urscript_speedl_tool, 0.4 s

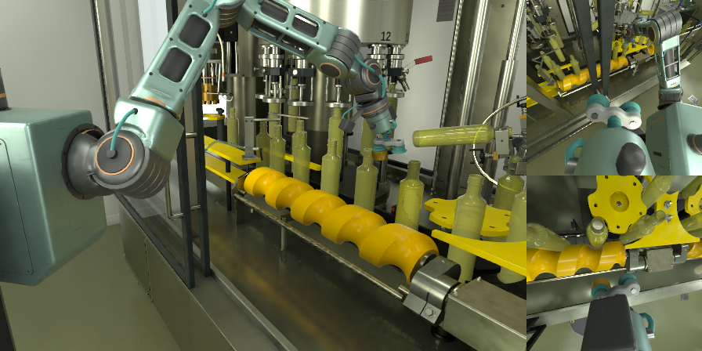R 299 211 840, 47 88 8, 64 -27 -72, 0. L -417 -140 964, 80 60 -5, -14 11 -98, 40. Camera 666, 0 31 95, 100 0 0

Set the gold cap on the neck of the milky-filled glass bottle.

speedl(in_tool([0.192, 0.055, 0.047, 0.05, -0.22, -0.02]), a=5) # right
rq_move(255) # right
speedl(in_tool([0.000, 0.000, 0.000, 0.00, 0.00, 0.00]), a=5) # left
rq_move(0) # left
